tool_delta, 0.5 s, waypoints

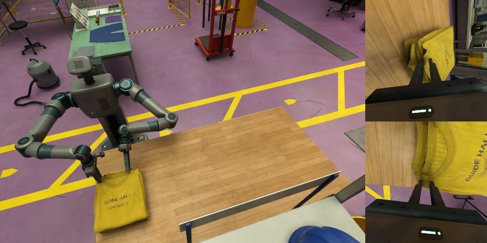R -576 1156 540, 4 99 -14, 28 -14 -95, 25. L -407 1159 608, 9 62 -78, 7 -79 -61, 18. Base. Camera 1248, -3 75 66, 100 4 0

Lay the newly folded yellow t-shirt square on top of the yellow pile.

R500496500504500500494 L500494501500500501494
